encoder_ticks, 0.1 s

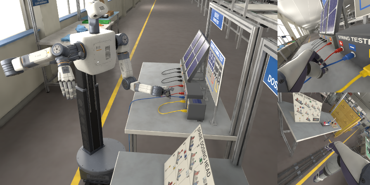R joints 107 104 -83 139 73 -89 57, 364 -422 325, 0 0 -100, 91 -42 0, 96, tips 15 -12 123, 21 106 124, 4 106 125, -13 107 122, -28 104 102. L joints 16 -3 -9 87 -67 -115 110, 481 338 39, 12 50 -85, 48 -78 -39, 0, tips 15 -37 124, 16 -56 125, 6 -43 74, -10 -40 66, -21 -39 59. Torso joints 780. Base. Camera 1333 -987 863, -59 67 -45, 75 66 0
3267,3228,1101,3627,2883,1035,2699,96,15,-12,123,21,106,124,4,106,125,-13,107,122,-28,104,102,2227,2013,1947,3033,1286,744,3300,0,15,-37,124,16,-56,125,6,-43,74,-10,-40,66,-21,-39,59,780,0,0,2048

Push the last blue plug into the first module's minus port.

3267,3229,1101,3628,2883,1035,2699,96,15,-12,123,21,106,124,4,106,125,-13,107,122,-28,104,102,2209,2021,1942,3063,1288,751,3283,0,15,-38,124,16,-56,126,6,-44,74,-10,-40,66,-21,-39,59,780,0,0,2048
